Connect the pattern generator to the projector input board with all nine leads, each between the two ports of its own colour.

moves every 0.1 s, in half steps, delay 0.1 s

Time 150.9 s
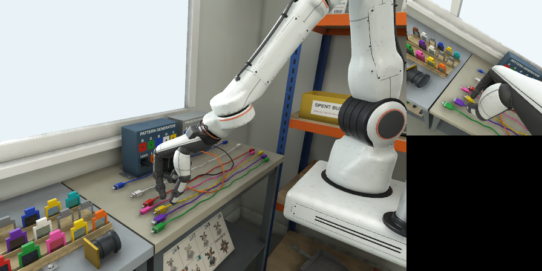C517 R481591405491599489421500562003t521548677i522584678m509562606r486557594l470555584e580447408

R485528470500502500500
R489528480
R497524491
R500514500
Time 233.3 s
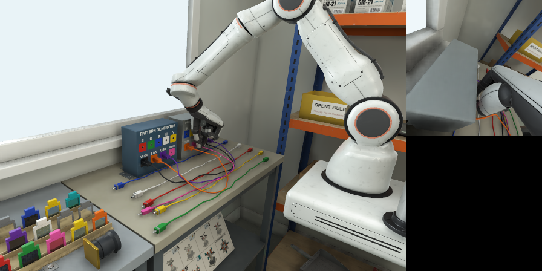C517 R503591510493599511580499560000t518558676i525578680m509564589r486560580l469559573e556464439

R494496505r499501499
R499496501t505517494i502479492m500499504r500500502l501499502
Rt504503498i500495497m500497510r500499505l502496504
R499494501t503493500i498505499m500500511r500497511l501497510
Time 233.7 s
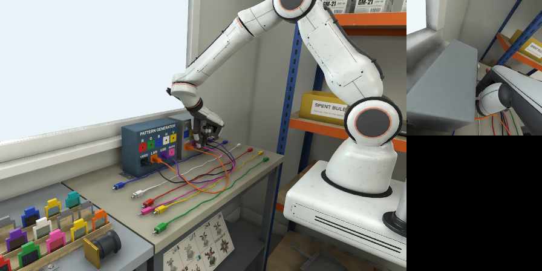C517 R503591509492599512579499561000t518557677i524578679m509563591r486560581l469558574e556464439

R504484496t503492500i498507499m500500509r500498507
R510470490t504491501i498506499m500500503l500500506
R519456477499498501500t502495501m499500503r500500503
R521450464500492500500t501499500i500501500m499500503l500500502
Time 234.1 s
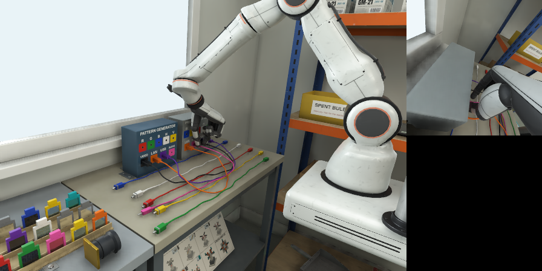C517 R504587508492599512579500561004t521548677i522584678m509562601r486558589l470556583e558461438

R507462452500480500500t500501500r500500503
R491482440500470500500m500500502r500500503
R481494436500466500500m500499502
R477498437500464500500r500500501
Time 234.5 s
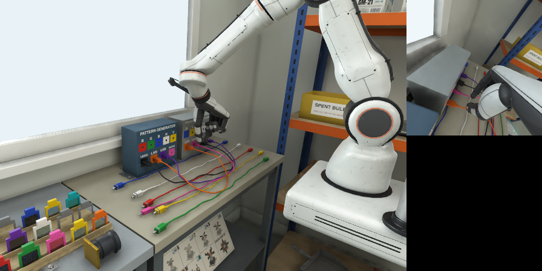C517 R504580497489599510567500574004t522548677i522585678m509562605r486557593l469556585e567454430

R479500440499464499500
R479500440499464499500
R479500443499464501500
R479500443499464501500
